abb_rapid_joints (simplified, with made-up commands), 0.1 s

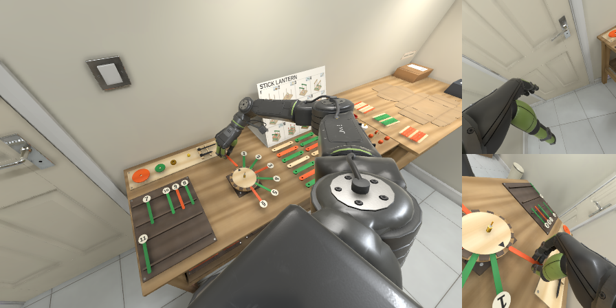R joints 67 64 -86 71 130 -66 -100, 468 -361 50, 8 6 -99, 2 100 7, 5, tips 15 35 124, 23 55 125, 6 56 124, -10 43 56, -22 42 51. L joints -24 74 69 113 86 -100 8, 325 493 344, 0 0 -100, -100 0 0, 96, tips 15 12 123, 21 -106 124, 4 -106 125, -13 -107 122, -28 -104 102. Torso joints 444. Base. Head -41 48. Camera 81 -52 606, 50 -44 -74, -66 -75 0
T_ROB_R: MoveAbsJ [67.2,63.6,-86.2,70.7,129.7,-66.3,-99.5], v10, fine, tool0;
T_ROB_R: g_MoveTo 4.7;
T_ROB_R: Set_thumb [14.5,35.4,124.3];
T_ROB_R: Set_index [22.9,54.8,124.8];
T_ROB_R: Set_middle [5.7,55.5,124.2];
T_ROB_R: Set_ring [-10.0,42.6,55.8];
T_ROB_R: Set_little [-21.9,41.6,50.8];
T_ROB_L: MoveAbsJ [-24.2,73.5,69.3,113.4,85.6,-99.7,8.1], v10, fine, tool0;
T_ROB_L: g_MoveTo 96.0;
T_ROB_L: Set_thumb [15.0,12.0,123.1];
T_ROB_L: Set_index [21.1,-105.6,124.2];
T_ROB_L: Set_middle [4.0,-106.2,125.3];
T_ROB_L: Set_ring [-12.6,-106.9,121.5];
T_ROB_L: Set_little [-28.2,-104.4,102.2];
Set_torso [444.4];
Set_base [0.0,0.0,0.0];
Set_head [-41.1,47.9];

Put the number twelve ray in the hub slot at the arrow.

T_ROB_R: MoveAbsJ [67.0,62.8,-86.0,68.8,129.8,-67.3,-100.7], v80, fine, tool0;
T_ROB_R: g_MoveTo 0.0;
T_ROB_R: Set_thumb [17.5,56.9,115.8];
T_ROB_R: Set_index [21.4,44.3,120.3];
T_ROB_R: Set_middle [5.4,46.2,119.4];
T_ROB_R: Set_ring [-10.6,42.2,56.5];
T_ROB_R: Set_little [-21.4,41.4,51.0];
